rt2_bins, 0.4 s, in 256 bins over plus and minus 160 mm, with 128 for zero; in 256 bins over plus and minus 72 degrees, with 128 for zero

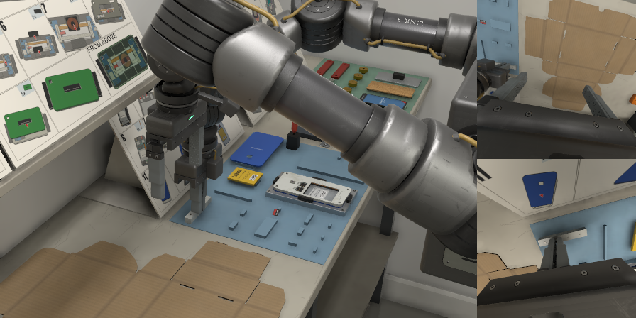R 603 -49 24, 0 1 -100, 0 -100 -1, 3. L 537 147 215, 0 0 -100, 0 100 0, 110. Base. Camera 17 1048 823, 36 -79 -49, -90 -43 4

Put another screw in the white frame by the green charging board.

0 124 124 142 128 128 128 255 128 128 128 128 128 128 0 128 128 128
